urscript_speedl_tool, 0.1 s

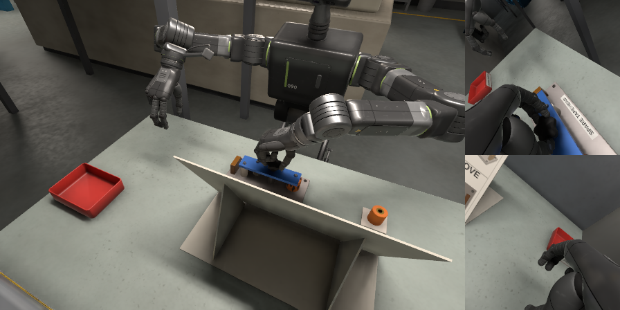R -175 432 628, 0 100 0, -44 0 -90, 62, tips 15 8 124, 24 85 126, 6 85 125, -10 40 66, -21 39 60. L 117 486 495, 1 100 0, 84 0 -55, 28, tips 13 -25 124, 24 -69 125, 5 -68 124, -10 -40 61, -21 -39 55. Base. Camera 1426, 1 68 73, 100 -1 0

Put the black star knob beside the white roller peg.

speedl(in_tool([0.002, -0.003, -0.002, 0.00, 0.00, 0.00]), a=5) # right
rq_move(90) # right
set_thumb([0.000, 0.000, 0.000]) # right
set_index([0.000, 0.000, 0.000]) # right
set_middle([0.000, 0.000, 0.000]) # right
set_ring([0.000, 0.000, 0.000]) # right
set_little([0.000, 0.000, 0.000]) # right
speedl(in_tool([-0.003, 0.003, -0.004, 0.01, 0.00, -1.68]), a=5) # left
rq_move(220) # left
set_thumb([-0.001, 0.034, 0.021]) # left
set_index([0.004, -0.020, 0.007]) # left
set_middle([-0.001, -0.021, 0.012]) # left
set_ring([0.001, -0.004, -0.016]) # left
set_little([-0.001, -0.006, -0.013]) # left
set_base([0.000, 0.000, 0.00])
